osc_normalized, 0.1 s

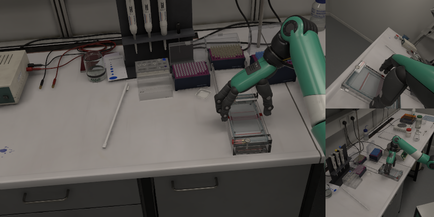R 594 -268 966, 0 0 -100, 71 70 -1, 103, tips 21 -4 153, 30 119 155, 6 119 155. Camera 150 488 1711, 55 -53 -64, -74 -67 -7

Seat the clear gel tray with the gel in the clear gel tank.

[0.002, -0.001, 0.079, -0.003, -0.032, 0.000, -0.72, 0.000, 0.000, 0.000, 0.000, 0.000, 0.000, 0.000, 0.000, 0.000]
